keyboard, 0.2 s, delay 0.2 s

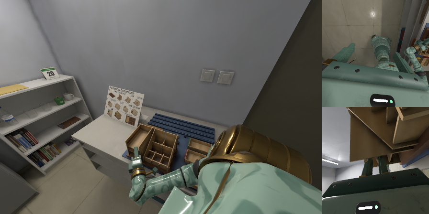R -144 555 389, -26 0 96, 0 100 0, 16. L -420 202 -34, 0 100 0, 62 0 78, 110. Base. Head -51 33. Camera 663, 0 54 84, 100 0 0

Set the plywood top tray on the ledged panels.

R> d16 r12 s11 k3 q3 l4
